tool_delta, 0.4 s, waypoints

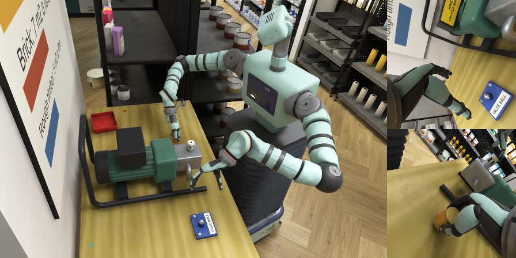R -21 922 1058, 0 100 0, 29 0 -96, 36, tips 12 15 104, 21 63 105, 5 65 105. L 104 780 640, -4 92 -38, 99 8 9, 81, tips 13 10 103, 20 -89 104, 6 -90 105. Base. Camera 963, 5 63 77, 100 -7 0

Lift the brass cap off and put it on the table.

R500500510500500500485t502524493i498487497m500489497 L500500500t500500500i500500500m500500500 B500500500
